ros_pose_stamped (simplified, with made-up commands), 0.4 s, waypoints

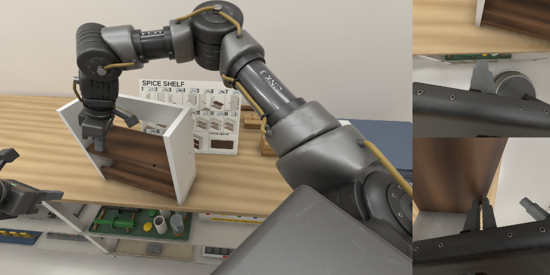R 603 -29 194, 19 30 -93, -85 52 0, 6. L 558 119 129, 29 -44 -85, -83 -55 0, 0. Base. Head -38 42. Camera 115 -51 560, 59 -46 -67, -62 -79 0
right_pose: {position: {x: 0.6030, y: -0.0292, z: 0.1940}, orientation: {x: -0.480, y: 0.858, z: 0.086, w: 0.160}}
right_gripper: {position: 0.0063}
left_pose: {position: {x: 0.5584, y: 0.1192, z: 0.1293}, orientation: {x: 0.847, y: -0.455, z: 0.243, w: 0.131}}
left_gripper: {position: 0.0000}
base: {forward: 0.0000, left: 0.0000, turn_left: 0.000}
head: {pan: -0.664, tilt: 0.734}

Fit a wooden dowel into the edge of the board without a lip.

right_pose: {position: {x: 0.6030, y: -0.0292, z: 0.1940}, orientation: {x: -0.477, y: 0.861, z: 0.082, w: 0.156}}
right_gripper: {position: 0.0223}
left_pose: {position: {x: 0.5594, y: 0.1180, z: 0.1289}, orientation: {x: 0.848, y: -0.453, z: 0.241, w: 0.132}}
left_gripper: {position: 0.0009}
base: {forward: 0.0002, left: 0.0000, turn_left: -0.001}
head: {pan: -0.652, tilt: 0.734}
